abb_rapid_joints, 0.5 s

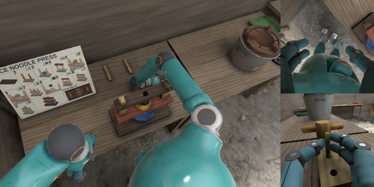R joints 103 49 -138 78 -87 110 82, 363 -505 59, -55 -84 -3, -84 55 1, 6, tips 0 -11 145, 12 12 146, -12 12 147. L joints 150 78 -72 128 -43 98 21, 291 148 402, 0 1 -100, 39 -92 -1, 71, tips 0 45 146, 12 -43 147, -12 -43 147. Torso joints 387. Base. Camera 156 127 1020, 25 -38 -89, -73 -68 9
T_ROB_R: MoveAbsJ [102.7,48.8,-137.9,77.5,-87.5,110.1,82.4], vmax, fine, tool0;
T_ROB_R: g_MoveTo 5.5;
T_ROB_R: Set_thumb [0.0,-10.7,145.2];
T_ROB_R: Set_index [11.5,12.2,146.4];
T_ROB_R: Set_middle [-11.5,11.6,146.7];
T_ROB_L: MoveAbsJ [149.6,77.5,-72.3,127.8,-42.9,98.3,21.1], vmax, fine, tool0;
T_ROB_L: g_MoveTo 70.6;
T_ROB_L: Set_thumb [0.0,44.5,145.6];
T_ROB_L: Set_index [11.5,-43.3,146.7];
T_ROB_L: Set_middle [-11.5,-43.1,146.7];
Set_torso [386.9];
Set_base [0.0,0.0,0.0];

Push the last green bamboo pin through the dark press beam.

T_ROB_R: MoveAbsJ [105.4,50.8,-138.2,81.1,-87.5,111.2,83.0], vmax, fine, tool0;
T_ROB_R: g_MoveTo 0.0;
T_ROB_R: Set_thumb [0.0,-2.6,141.7];
T_ROB_R: Set_index [11.5,6.2,144.4];
T_ROB_R: Set_middle [-11.5,5.0,144.4];
T_ROB_L: g_MoveTo 71.0;
T_ROB_L: Set_thumb [0.0,44.7,145.6];
T_ROB_L: Set_index [11.5,-43.4,146.6];
T_ROB_L: Set_middle [-11.5,-43.4,146.7];
Set_base [-0.3,-0.1,0.0];
